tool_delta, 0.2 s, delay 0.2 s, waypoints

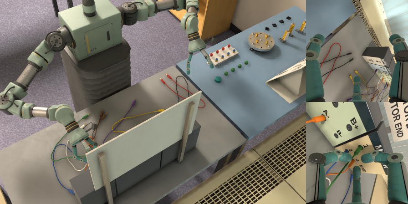R -232 1322 690, 55 47 -69, -54 -43 -72, 25, tips 0 -21 132, 16 9 131, -20 10 133. L 305 1218 1173, 34 67 -65, 33 -74 -59, 142, tips 0 82 147, 71 -41 147, -71 -41 147. Base. Camera 2317, 3 79 61, 100 -3 0

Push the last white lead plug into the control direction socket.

R484472447534507480501t500500500i501501501m500500499 L501500501 B500500500
